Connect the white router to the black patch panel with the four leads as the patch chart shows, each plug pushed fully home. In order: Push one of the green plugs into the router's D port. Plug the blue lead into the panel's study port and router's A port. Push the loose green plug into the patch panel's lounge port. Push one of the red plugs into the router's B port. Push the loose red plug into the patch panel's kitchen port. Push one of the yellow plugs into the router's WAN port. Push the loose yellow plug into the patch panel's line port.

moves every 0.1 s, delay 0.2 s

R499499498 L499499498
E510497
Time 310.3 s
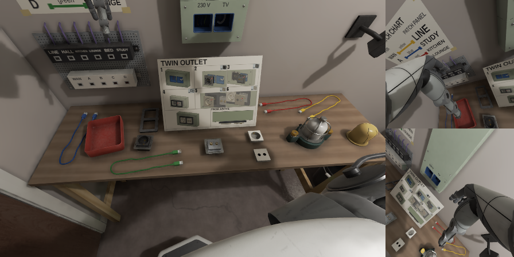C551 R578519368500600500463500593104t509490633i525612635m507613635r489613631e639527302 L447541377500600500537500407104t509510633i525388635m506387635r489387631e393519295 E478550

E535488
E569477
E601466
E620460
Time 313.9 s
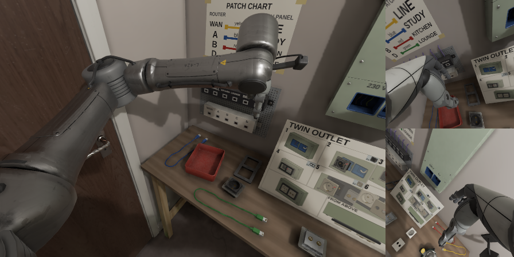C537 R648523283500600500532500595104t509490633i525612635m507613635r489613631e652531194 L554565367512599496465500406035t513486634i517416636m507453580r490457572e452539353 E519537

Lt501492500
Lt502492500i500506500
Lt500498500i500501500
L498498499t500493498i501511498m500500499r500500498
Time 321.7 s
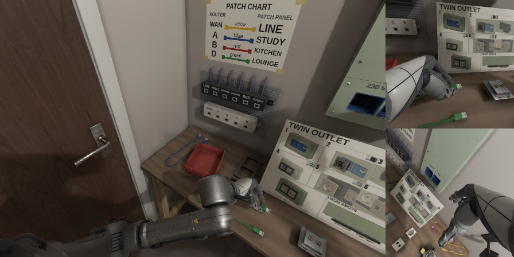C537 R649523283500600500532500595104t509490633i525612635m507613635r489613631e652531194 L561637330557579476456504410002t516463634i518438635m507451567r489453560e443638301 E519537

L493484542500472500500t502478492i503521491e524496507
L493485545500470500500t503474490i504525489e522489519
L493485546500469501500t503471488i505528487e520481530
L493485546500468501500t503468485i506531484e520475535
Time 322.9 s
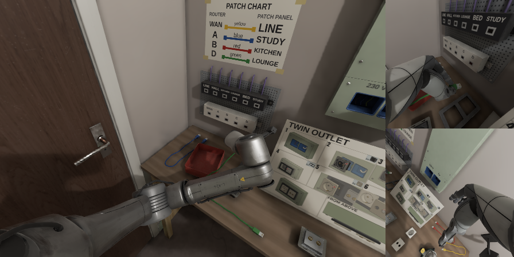C537 R649523283500600500532500595104t509490633i525612635m507613635r489613631e652531194 L554618384545579541566503425001t516462634i517439635m507451567r489453560e473619321 E519537

L505494526500489500500t504466484
L507496519t504466484
L507498514t504465483
L505499509t504465483
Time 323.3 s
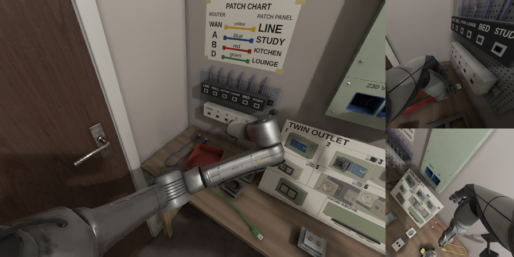C537 R648523283500600500532500595104t509490633i525612635m507613635r489613631e652531194 L554615398533580551582503443001t516462634i517439635m507451567r489453560e485609325 E519537

L503499505t503472488i505527487
L501499502t502480493i504520492m500500499
Lt501484495i503516494
Lt501484495m499500500
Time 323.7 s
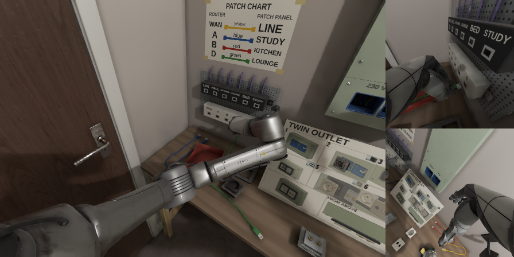C537 R648523283500600500532500595104t509490633i525612635m507613635r489613631e652531194 L557614403532579552583503444001t516462634i517439635m507451567r489453560e489606326 E519537

Lt501484494m500500501
Lt502483494
L498499500500499500500t502483495
L499498501498498499500t502483495
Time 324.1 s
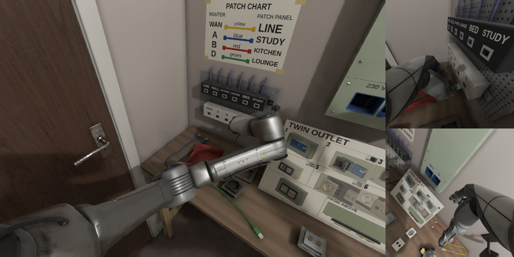C537 R648523283500600500532500595104t509490633i525612635m507613635r489613631e652531194 L557614403532579552583503444002t516463634i519438635m507451567r489453560e489605326 E519537

L501497502496497499500t502483495
L502497503495496498500t502483494
L501498503495496498500
L500498502497497499500
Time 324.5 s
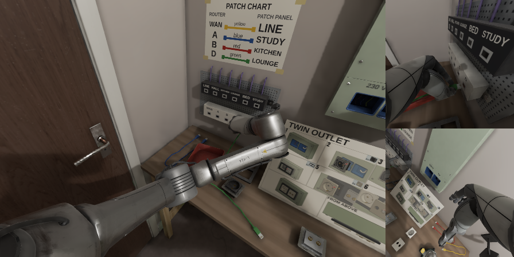C537 R648523283500600500532500595104t509490633i525612635m507613635r489613631e652531194 L558614404531580550584501446002t516463634i519438635m507451567r489453560e491604326 E519537

L500499502
L500499503
L501498503
L502498503
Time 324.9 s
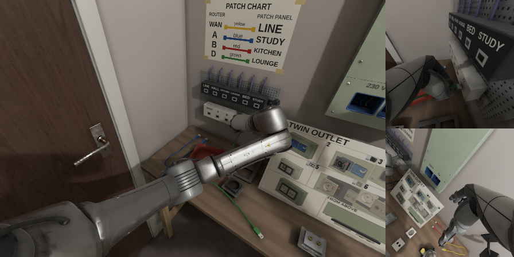C537 R648523283500600500532500595104t509490633i525612635m507613635r489613631e652531194 L558614405530582548587497450002t516463634i519438635m507451567r489453560e494601326 E519537

L501499503
L500499502
Lt503480493i502519492
Lt504476491i503523490
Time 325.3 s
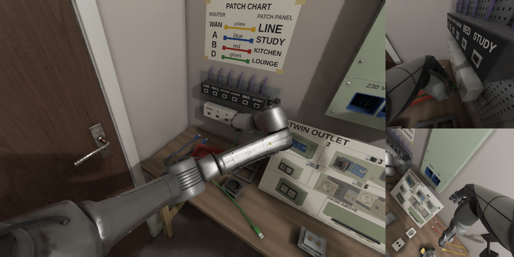C537 R648523283500600500532500595104t509490633i525612635m507613635r489613631e652531194 L560614407530582548587497450002t516463634i518438635m507451567r489453560e495599326 E519537

Lt504472489i504526488
Lt505469487i506529486
Lt505465483i506533482
L500500502t505465483i506533482
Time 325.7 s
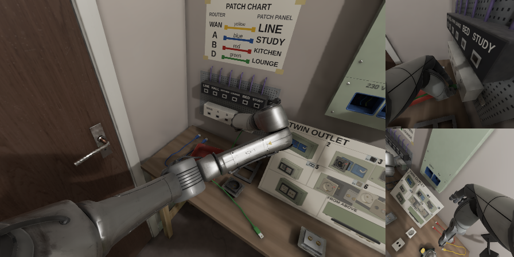C537 R648523283500600500532500595104t509490633i525612635m507613635r489613631e652531194 L560614407530582548586497450001t516463634i518439635m507451567r489453560e495599326 E519537

L501500503t505465483
L502499505t505465483
L503500506t505466484
L503500506t505466483
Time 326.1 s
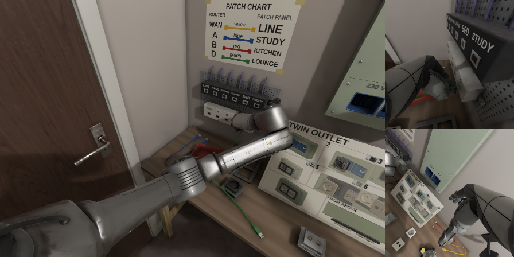C537 R648523283500600500532500595104t509490633i525612635m507613635r489613631e652531194 L560614407530582548586497450001t517462634i518439635m507451567r489453560e496599327 E519537

L504500507t505465483
L505500508t504465483
L505500509t504465484
Lt504465484
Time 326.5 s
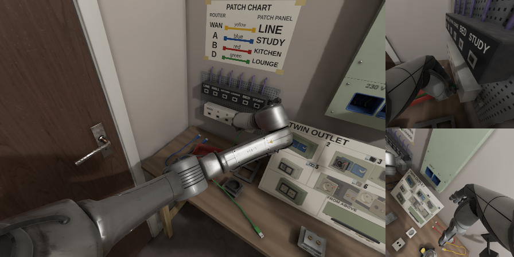C537 R649523284500600500532500595104t509490633i525612635m507613635r489613631e652531195 L561614409530583548587498450001t516462634i518439635m507451567r489453560e498597327 E519537

L504501507t504465483
Lt504465483
Lt504465484
Lt504465484
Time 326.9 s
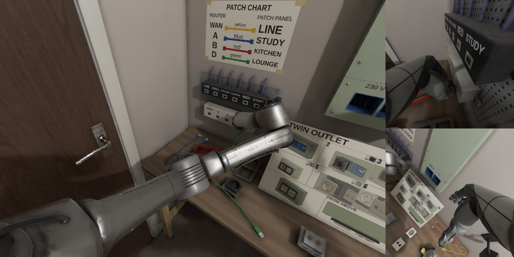C537 R649523284500600500532500595104t509490633i525612635m507613635r489613631e652531195 L562613410530583548587497450001t517462634i517439635m507451567r489453560e498596328 E519537

Lt504465484
Lt504465484
L500500502t504465484
L498500499t504465484
L497500497t504465484
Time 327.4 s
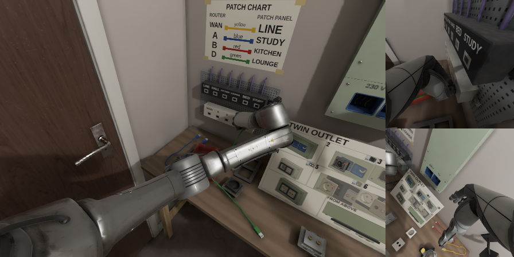C537 R649523284500600500532500595104t509490633i525612635m507613635r489613631e652531195 L562614410530582548587497450001t517462634i517439635m507451567r489453560e498596327 E519537

L496500496t504465483
Lt504465483
Lt504468486i506530485
Lt504465483i506533482
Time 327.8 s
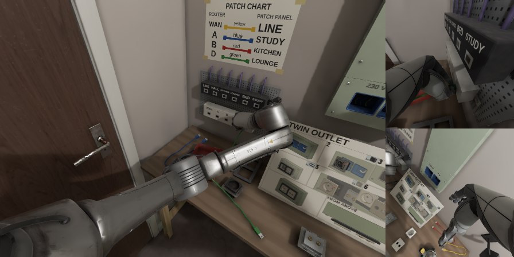C537 R648523283500600500532500595104t509490633i525612635m507613635r489613631e651531194 L561614409531582548586497450001t516462634i518439635m507451567r489453560e497598326 E519537

L497499497t504465483
L498498499t505465483i507533482
L498498499t504465483
Lt504465483
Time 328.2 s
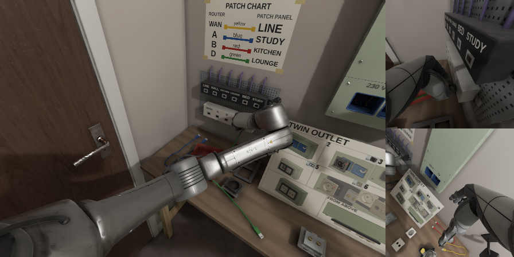C537 R648523283500600500532500595104t509490633i525612635m507613635r489613631e651531194 L561614408531582548586497450001t516462634i518439635m507451567r489453560e496598326 E519537

Lt505465483
L498499499t505465483
Lt505465483
Lt505465483
Lt505465483
L498499499t505465483
Lt505465483
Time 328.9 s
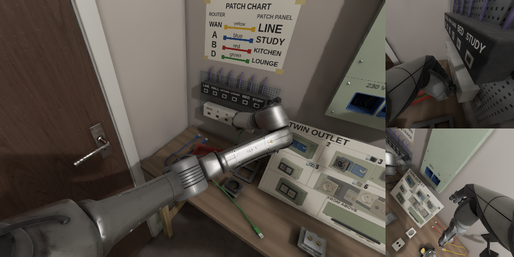C537 R648523283500600500532500595104t509490633i525612635m507613635r489613631e652531194 L561614409531582548586497450001t516462634i517439635m507451567r489453560e497598326 E519537

Lt505465483
Lt505465483
Lt505465483
Lt502480493i503519492
L497499497t500498500i500502500
Lt500501500i500499500
L497499497
Lt500500499i500500499
Lt500500499i500499499
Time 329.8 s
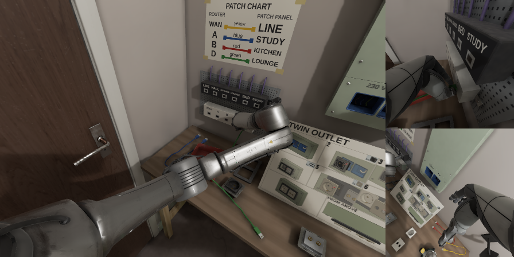C537 R648523283500600500532500595104t509490633i525612635m507613635r489613631e652531194 L561614408530582548587497450004t516465635i517437636m507451567r489453560e497598326 E519537

Lt499503499i499496499
Lt499505500i499493500m500502504r500502505
Lm500501504
Lt500502501m500501508r500501506
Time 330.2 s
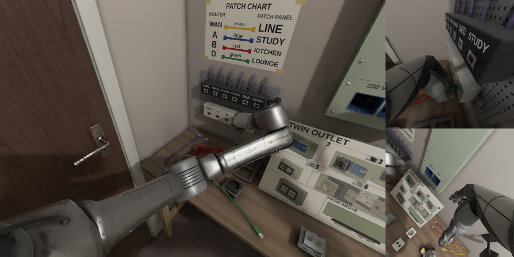C537 R648523283500600500532500595104t509490633i525612635m507613635r489613631e652531194 L561614408530582548587497450007t516466634i517434635m507451568r489453560e496598326 E519537

Lm500500504r500501506
Lt500499500m500502505r500501505
Li500501500m499501504r500501504
hold
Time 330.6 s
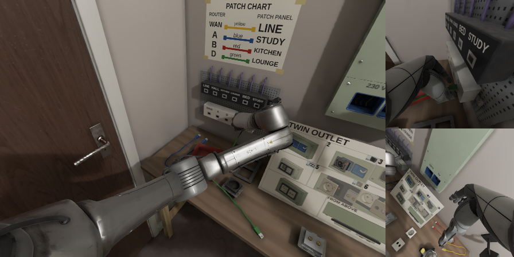C537 R648523283500600500532500595104t509490633i525612635m507613635r489613631e652531194 L561614408530582548587497450012t515470634i516429635m507453575r489456568e496598326 E519537

hold
L498497498m500499502
L496494496
L494492494
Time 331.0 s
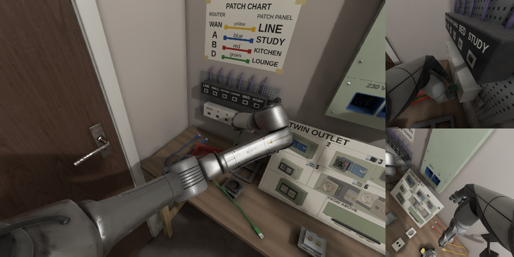C537 R648523283500600500532500595104t509490633i525612635m507613635r489613631e652531194 L561614408530582548587497450011t515469634i516429635m507454578r489456571e497598326 E519537

L492489490
L489487485
L485486480
L482485476
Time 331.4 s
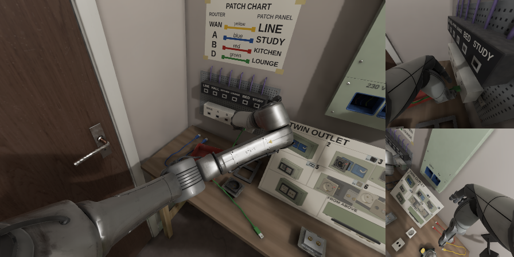C537 R648523283500600500532500595104t509490633i525612635m507613635r489613631e652531194 L559610405531582548586497450011t515469634i516430635m507453579r489456571e495599326 E519537

L481486475
L483488476e495513493
L485491481e504515485
L489494486e510513483
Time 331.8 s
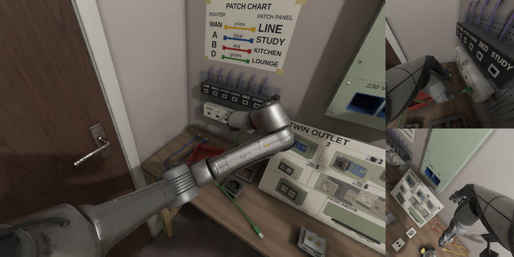C537 R648523283500600500532500595104t509490633i525612635m507613635r489613631e652531194 L552605396531582548586497450011t515469634i516430635m507453579r489456571e491605325 E519537

L493496491e509508486
hold
hold
hold
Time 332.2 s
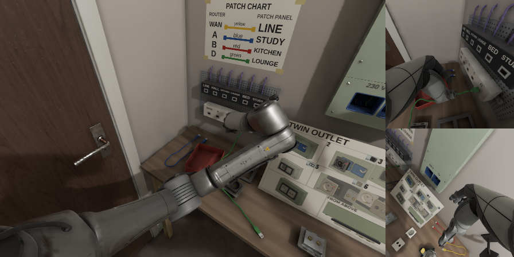C537 R648523283500600500532500595104t509490633i525612635m507613635r489613631e652531194 L548603391531582548586497450011t515469634i516430635m507453579r489456571e492610319 E519537

hold
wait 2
L500498498
hold
hold
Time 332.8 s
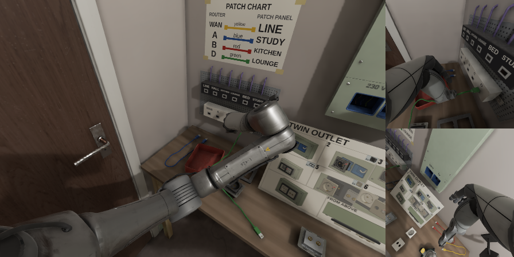C537 R648523283500600500532500595104t509490633i525612635m507613635r489613631e652531194 L548603391530582548586497450011t515469634i516430635m507453579r489456571e493611319 E519537

hold
L498501501
L493507509500501499500
L482518524499503499500e489510498
L468532541499506498500e480518495
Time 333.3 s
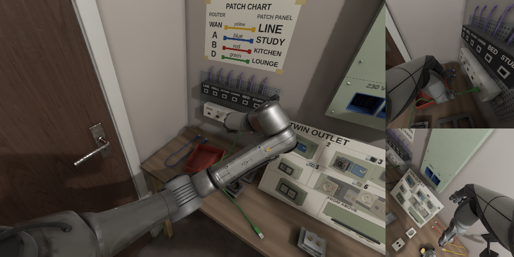C537 R648523283500600500532500595104t509490633i525612635m507613635r489613631e652531194 L549603391530582548586497450011t515469634i516430635m507453579r489456571e493610319 E519537

L452546553501507498500e471525493
L437555558503507499500e463528491
L426558554504507500500e460529488
L422554546505507502500e461527486
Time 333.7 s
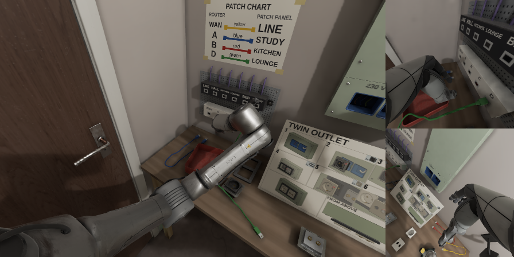C537 R648523283500600500532500595104t509490633i525612635m507613635r489613631e652531194 L538615406535582545583495444011t515469634i516430635m507453579r489456571e485617318 E519537

L427547534506505503500e466523486
L442534522506503503500e474516488
L464520511e485509492
L484508503e494504496
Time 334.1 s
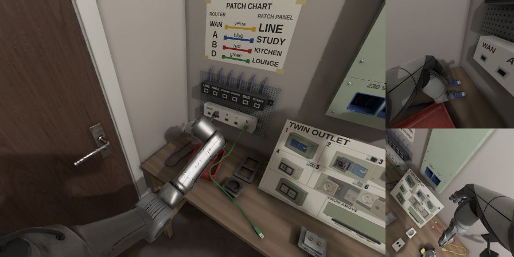C537 R649523283500600500532500595104t509490633i525612635m507613635r489613631e652531194 L509636425538581545577500436011t515469634i516430635m507453580r489456571e470627313 E519537

L495501500501500500500e499501499
hold
hold
hold
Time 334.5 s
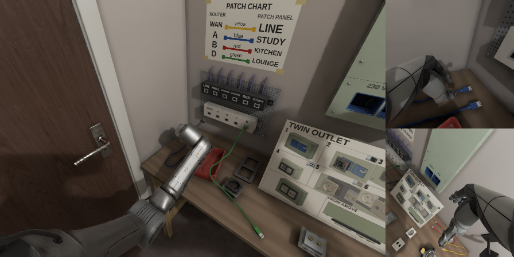C537 R649523283500600500532500595104t509490633i525612635m507613635r489613631e652531194 L500642428538580547576503435011t515469634i516430635m507453580r489456571e466630310 E519537

hold
hold
L498500500
hold
hold
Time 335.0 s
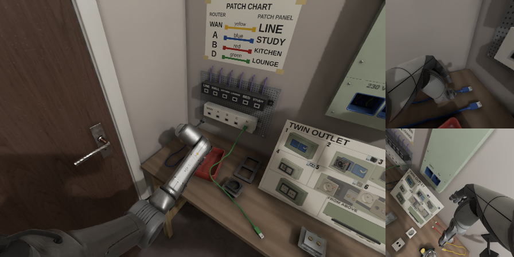C537 R649523283500600500532500595104t509490633i525612635m507613635r489613631e652531194 L500642428538580548576503435011t515469634i516430635m507453580r489456571e466630310 E519537

hold
L502501503
L506504507e498494509
L510507512e496489516
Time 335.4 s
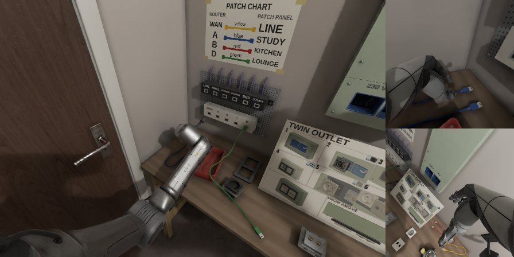C537 R649523283500600500532500595104t509490633i525612635m507613635r489613631e652531194 L500642428537580548576503435011t515469634i516430635m507453580r489456571e466630310 E519537

L512510516e495486519
L512511516500501499500e497484520
L511512514e498485517
L507511509e498489513
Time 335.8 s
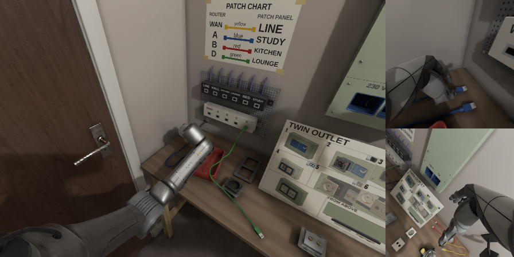C537 R649523283500600500532500595104t509490633i525612635m507613635r489613631e652531194 L505646434537580548576503435011t515469634i516430635m507453580r489456571e465626316 E519537

L503511504e499494508
L500508502e500496505
L500505501
hold
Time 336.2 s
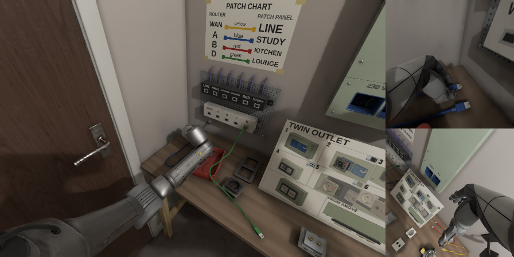C537 R649523283500600500532500595104t509490633i525612635m507613635r489613631e652531194 L507651437538579547576502435011t515469634i516430635m507453580r489456571e463622320 E519537

hold
L499502500
hold
hold
Lt500497500i500504500
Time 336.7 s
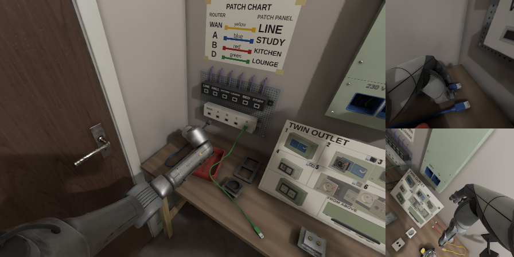C537 R649523283500600500532500595104t509490633i525612635m507613635r489613631e652531194 L508652438538579547576502435010t515468634i516430635m507453580r489456571e463622321 E519537

hold
Lt500496500i500504500
Lt501496500i501504500
Li501504500
Lt501496500i501504500
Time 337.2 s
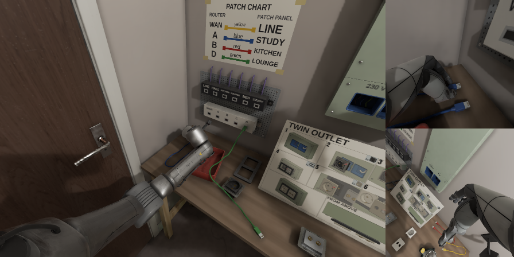C537 R649523283500600500532500595104t509490633i525612635m507613635r489613631e652531194 L508652438539579547576502435007t516467634i517433635m507453580r489456571e463622321 E519537

Lt501496500i500504500
Lt500494498i500505498
Lt502481493i503518492m500500498r500500498
Lt504469486i506529485m500500496r500500497
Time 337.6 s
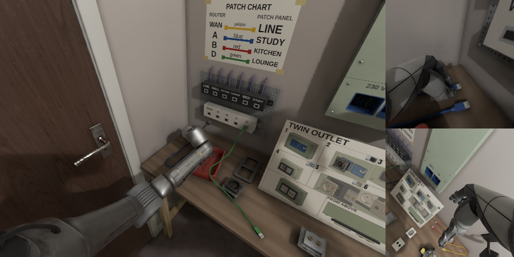C537 R649523283500600500532500595104t509490633i525612635m507613635r489613631e652531194 L508652438539579547576502435003t516464635i517437636m507453580r489456571e463622321 E519537

Lt504465484i506532483r500500497
Lt504466484m500500497r500500497
Lt504467484m500500497r500500497
Lt504467484m500500497r500500497
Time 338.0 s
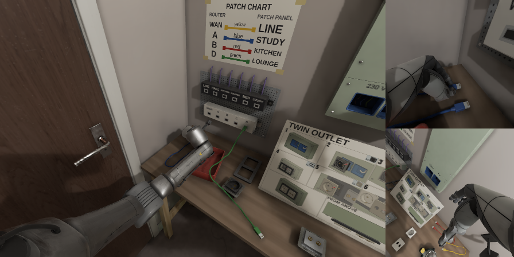C537 R649523283500600500532500595104t509490633i525612635m507613635r489613631e652531194 L508652438539579547576502435000t516462634i517439635m507453576r489456568e463622321 E519537

Lt504467485m500500497r500499497
Lt504468485i506532483m500500497r500499497
Lt504468485m500500497r500499497
Ri499500500m500493500r500499500 Lt504468485m500500497
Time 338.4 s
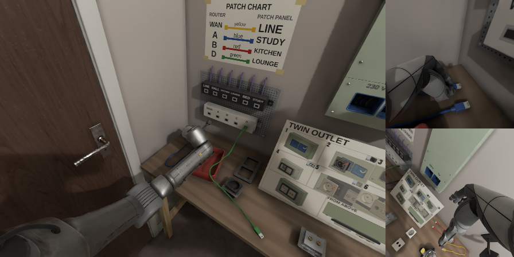C537 R649523283500600500532500595104t509490633i525612635m507613635r489613631e652531194 L508652438538579547576502435000t517462633i518438635m507453573r489456564e463622321 E519537

Ri496500500m499472494r499479500 Lt504467485m500499497r500499498
Ri493500500m499446474r499445485 Lt504467485
Ri493500499m500446451r500437458 Lt503467485r500499499
Rr501457444 Lt503468485
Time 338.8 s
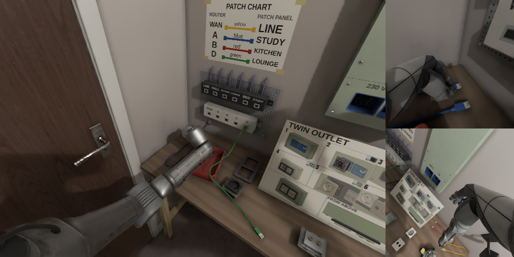C537 R649523283500600500532500595101t509490633i523612635m506601634r488607632e652531194 L508652438538579547576502435000t517462633i517438635m507452569r489455561e463622321 E519537

Ri498502499r502485458 Lt503468485
Lt503467485
Rm500499494r501500494 Lt503467485
R498500499t501504501i499500500 Lt503467485
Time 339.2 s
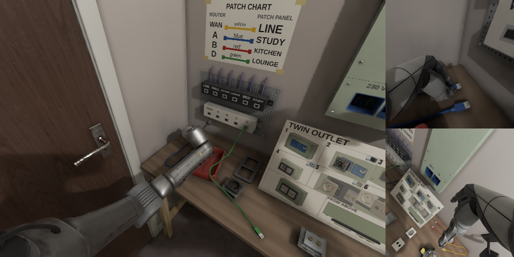C537 R649523283500600500532500595072t509490633i517608636m506548586r489543577e652532194 L508652438538579547576502435001t517462633i517438635m507452568r489454560e463622321 E519537

R497502499500497500500t501507501i500496500 L498499499t503468485
R495506500500493500500t502509500i500493500 L498495498t503468485
R492513500500488500500t501510500i500491500 L498489498t503470487i506529485e496497504
R490519500500483500500t502510500i500491500 L499483498t501478491i504522490m500499499r500499499e495496506
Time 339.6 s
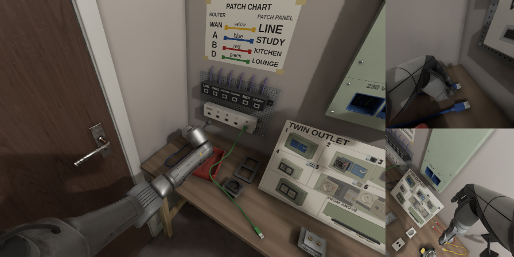C537 R648524283500600500531500595067t509494634i516608636m506547581r490543571e652532194 L508652438538579547576502435001t517462633i517438635m507452568r489454560e463622321 E519537

R487526500500477500500t502510500i500490500 L497478496t500486496i502514495m500499498
R486530501500473500500t502511500i500489500 L494473495500501500500t500486495m500500499
R485532501500471500500t502511500i500489500 L491470493499503500500t500486495
R485531501500472500500t502510500i500489500 L490468492499504500500t501485495r500501501
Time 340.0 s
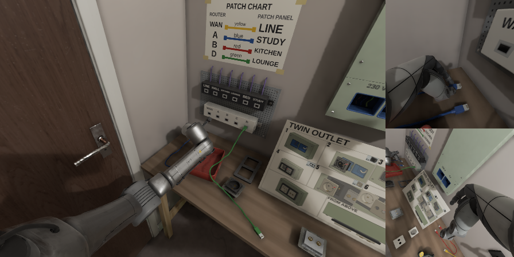C537 R645531284500600500508500600048t511507634i516595636m506547581r490543571e655542197 L507646437538579547576502435002t516462634i519438635m507451567r489453559e461621322 E519537

R486527501500475500500t502509500i500489500 L488467490500504500500t500484494i503517493
R488522500500479500500t501508500i500489500 L486467489500504500500t501480493i504520492m500500501e484500502
R491516500500485500500t501507500i500489500 L484469487500505500500t501476491i504523490e481500502
R493510500500490501500t501507500i500494499 L483470485500506500500t502473489i504526487
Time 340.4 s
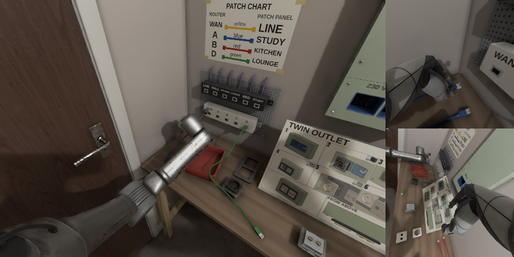C537 R640544284500600500470500595029t513519634i516581636m506547580r490543571e656556201 L504633434540580545573502431002t516463634i517438635m507451567r489453560e457622322 E519537

R496504499t500498500 L482471483500506499500t503470487i503529485
R498501499499498500500t500507498i501489497m500500498r500500499 L480473482500505500500t503467484i502532482
Rt500500501i499500500m501500500r499500500 L480475481499505500500t504467485
Rt500503501i499500501 L480476481499505500500t503467484
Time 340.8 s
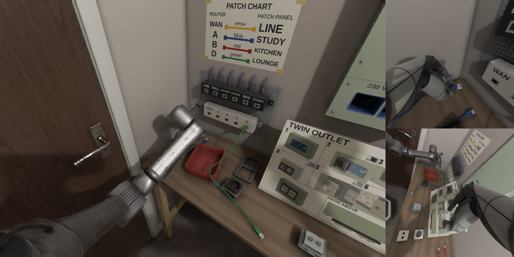C537 R638549285500600500455499589017t515526634i517572635m506547580r490543571e656561203 L498621428544579542567502426001t516462634i519439635m507451568r489454560e449623321 E519537

Rt500502501m500500501 L482479483500505500500t504467485i506532483
Rt501511497i501491498m500500499r500500499 L484483485500504500500t504467485
Rt500503500i501500500m499500500r501500500 L488487489t503470487i505529485e488498500
Ri500502500 L492492493499502500500t502478491i504522490m500500499r500499499
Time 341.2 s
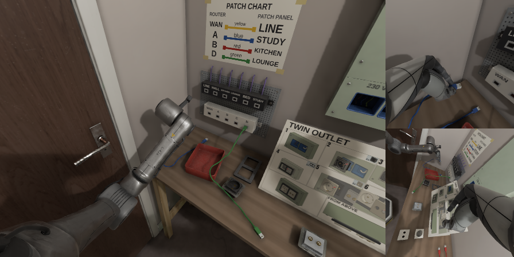C537 R638550285500600499454500589014t515529635i516570635m507547580r489543571e656560203 L490612420547579539562502422001t517462634i518439635m507451568r489454560e442624320 E519537

R498499499i499505501 L496496497500501500500t500486495i502514495
Lt501486495
Lt501485495
L499499499t501485495
